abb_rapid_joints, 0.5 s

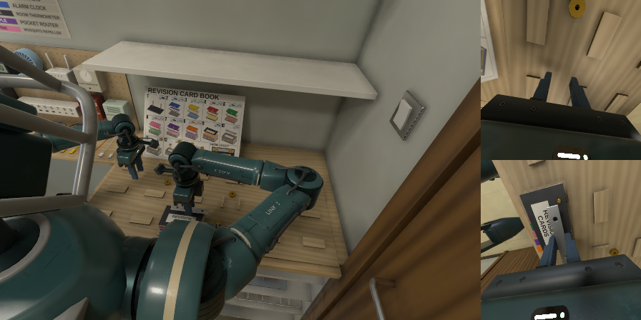R joints 85 41 -88 123 -94 91 -7, 356 -124 93, -1 0 -100, 100 -3 -1, 17. L joints 78 27 -83 82 -101 90 -37, 521 120 55, 0 0 -100, -100 3 0, 36. Torso joints 344. Base. Camera -96 -286 700, 76 3 -65, 9 -99 6
T_ROB_R: MoveAbsJ [84.5,41.3,-87.8,123.1,-93.8,90.9,-6.5], vmax, fine, tool0;
T_ROB_R: g_MoveTo 17.2;
T_ROB_L: MoveAbsJ [78.5,27.0,-82.9,82.1,-100.7,90.4,-37.1], vmax, fine, tool0;
T_ROB_L: g_MoveTo 35.8;
Set_torso [344.4];
Set_base [0.0,0.0,0.0];

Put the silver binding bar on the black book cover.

T_ROB_R: MoveAbsJ [83.8,36.5,-88.3,119.0,-95.0,90.5,-5.9], vmax, fine, tool0;
T_ROB_R: g_MoveTo 11.3;
Set_base [-0.2,-0.2,0.0];
